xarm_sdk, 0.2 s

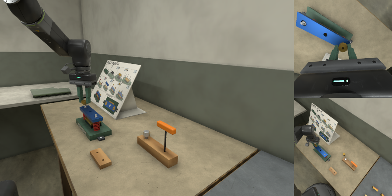R 363 452 114, 0 0 -100, -75 66 0, 28. Base. Camera 330 -331 342, 38 88 -28, 92 -39 2
arm.set_servo_cartesian([362.9, 452.4, 114.0, 179.8, 0.0, -131.3])
arm.set_gripper_position(219)
base.move(0.0, 0.0, 0.0)

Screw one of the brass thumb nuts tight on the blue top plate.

arm.set_servo_cartesian([362.4, 452.3, 112.3, 179.8, 0.1, -131.4])
arm.set_gripper_position(2)
base.move(0.0, -0.1, 0.0)
